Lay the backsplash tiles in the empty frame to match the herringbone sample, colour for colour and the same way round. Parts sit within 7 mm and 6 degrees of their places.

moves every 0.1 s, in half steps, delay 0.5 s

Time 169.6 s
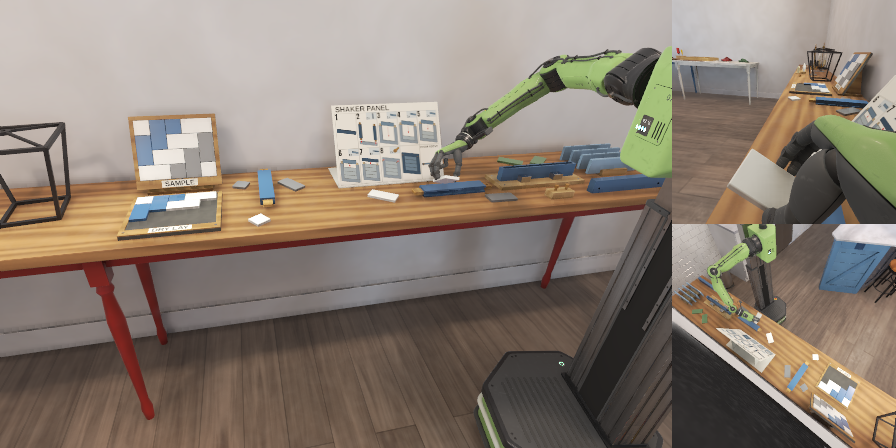C530 R593634561485583446402480496045t516517624i524577626m507577625r490543555e680555584

R472498529508538504500
R477498532510538502500
R483500533508538501500
R489500533506538500500
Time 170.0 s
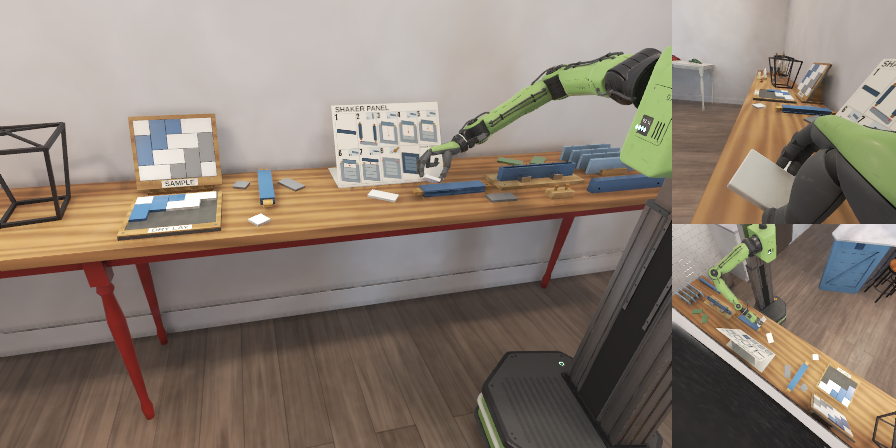C530 R582633562467585458406473520045t516517624i524577626m507577625r490543555e682562582

R493500535506538498500
R497500534506538498500
R502500533505538496500
R506500532503538495500
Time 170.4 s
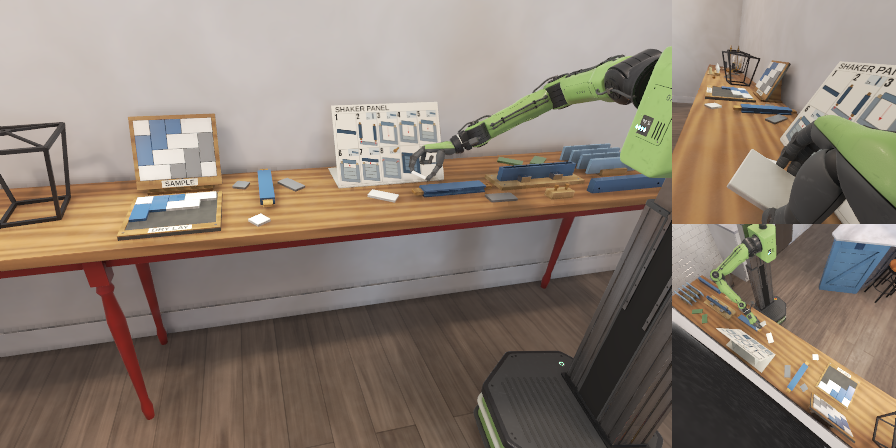C530 R576633569456586475415470544045t516517624i524577626m507577625r490543555e684569580

R509500529503538495500
R514500525502536493500
R515500521500536494500
R520500517499538493500
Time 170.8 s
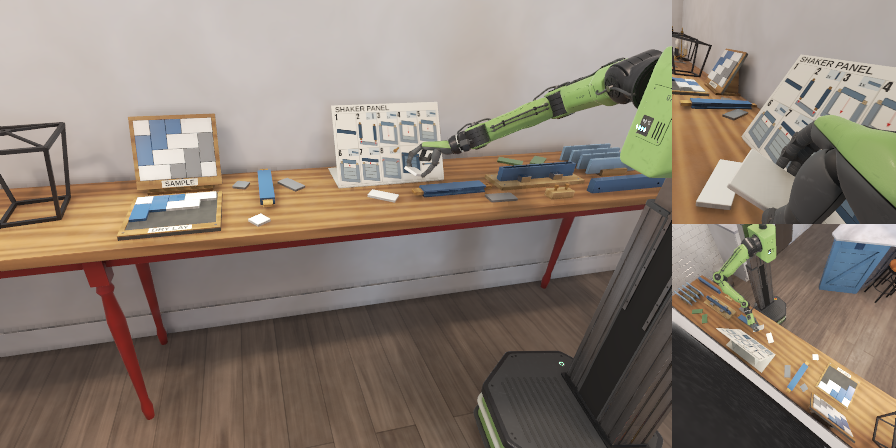C530 R575633577452587491430469564045t516517624i524577626m507577625r490543555e684576577

R522500513498536491500
R516500507499522493500
hold
hold
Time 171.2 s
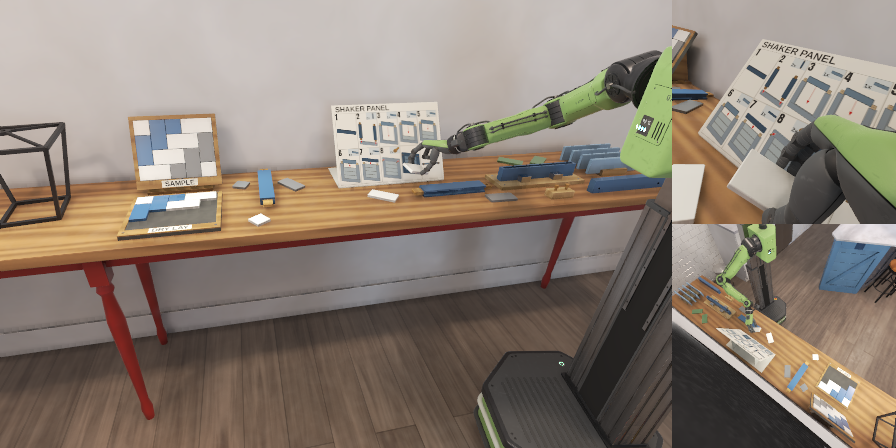C530 R577634584456590505449470581045t516517624i524577626m507577625r490543555e683583574

hold
B503500505
B510500519
R496500498 B519501538
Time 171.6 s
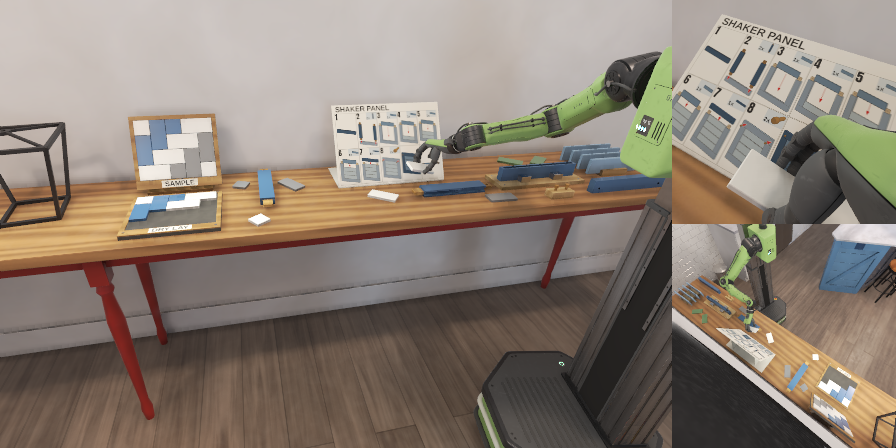C530 R581634586462592513465473590045t516517624i524577626m507577625r490543555e681587571

B527501553
R490502495 B531502559
B530502557
B524501546
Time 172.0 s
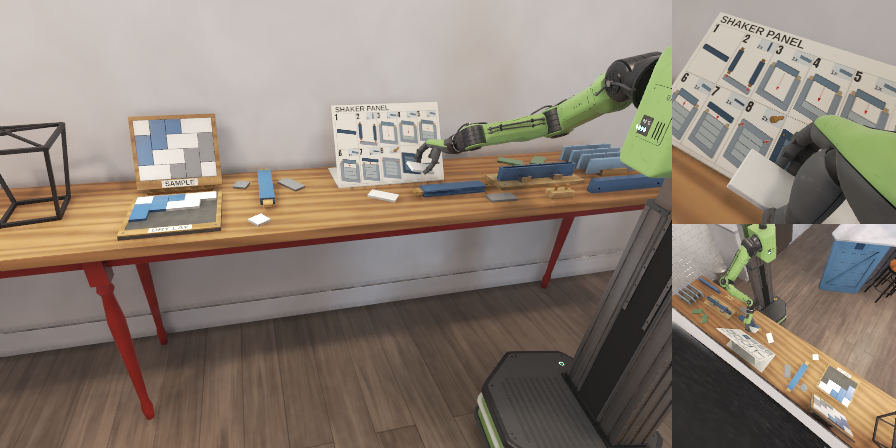C530 R580634586462591513464473589045t516517624i524577626m507577625r490543555e677587571

R506496500 B515500527
R508496504 B506500509
B505500500
R505498503 B510500498
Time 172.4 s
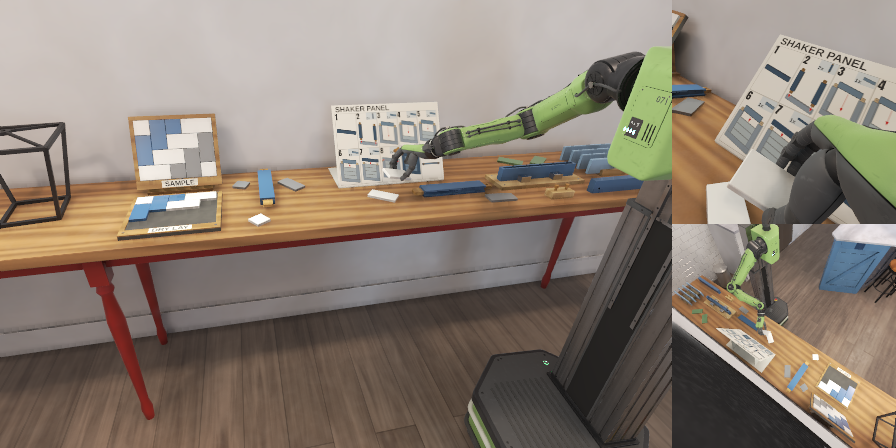C530 R549635563461592507451473583045t516517624i524577626m507577625r490543555e647588563

B518500499
Rt500515498m500494499 B526500500
B533500500
B538500500
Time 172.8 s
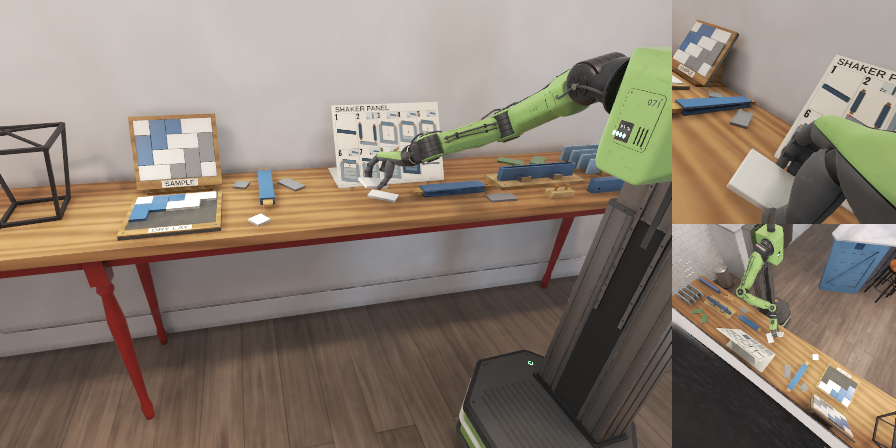C530 R537634552460592504445473579045t516517624i524577626m507577625r490543555e637588560

B543500500
B549500500
B554500500
B559500500
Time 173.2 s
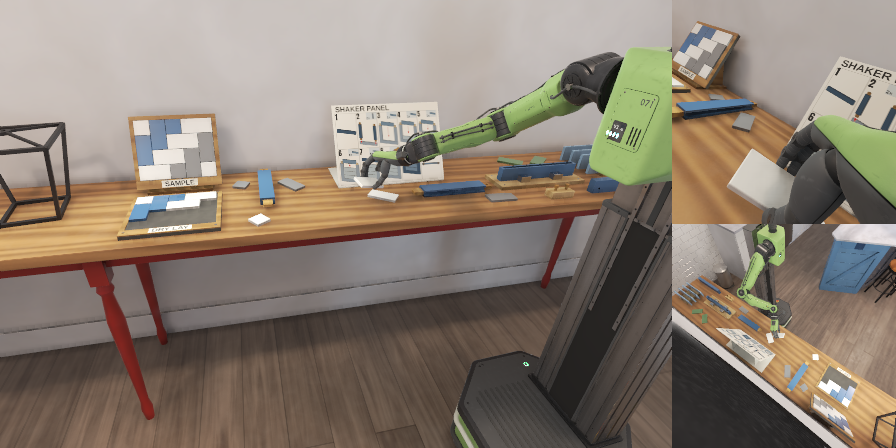C530 R529634550460592504445472579045t516517624i524577626m507577625r490543555e628587557

B563500500
B566500499
B569500499
B571500500
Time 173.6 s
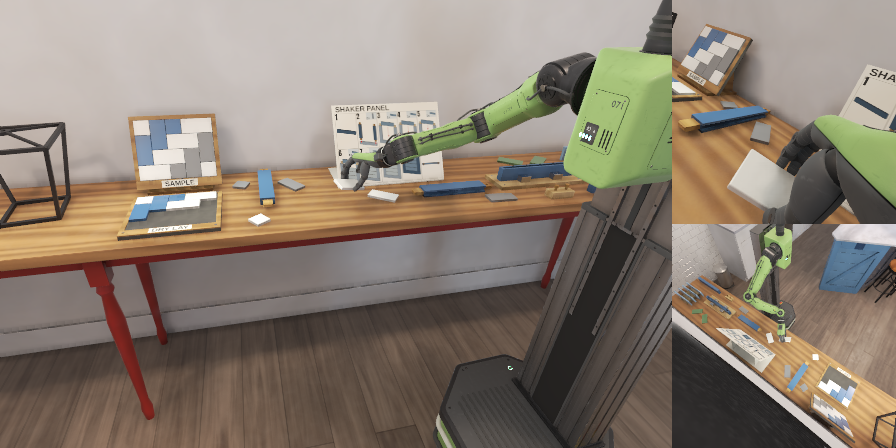C530 R511634545460591504445472579045t515517625i524577626m507577626r490543555e608587552

B572500500
B573500500
B574500499
B574500499
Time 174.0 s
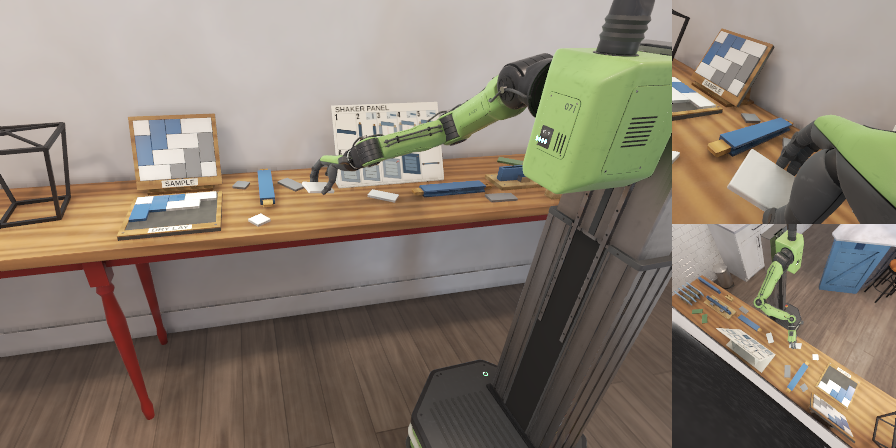C530 R484634537460592504446473579045t515517625i524577626m507577626r490543555e582587544

B573500499
B571500500
B568500500
Rt502514498m499493499 B565500500
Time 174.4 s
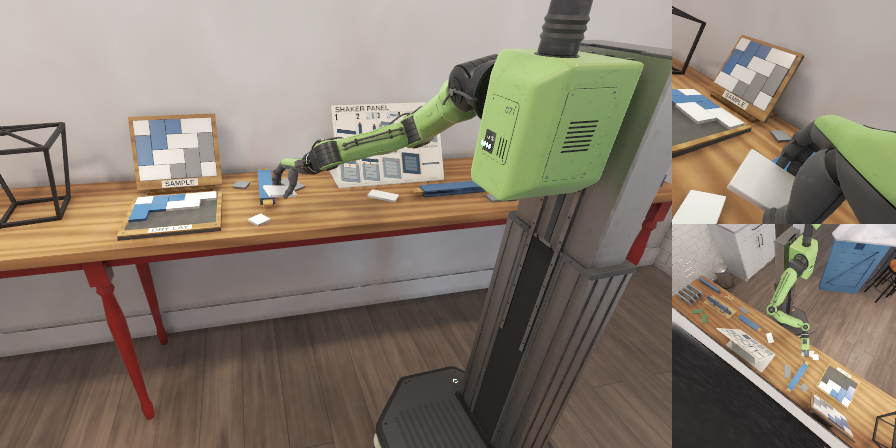C530 R454634528460592504446473579045t515517625i524577626m507577626r490543555e551587535

B562500499
B558500499
B553500500
B548500500
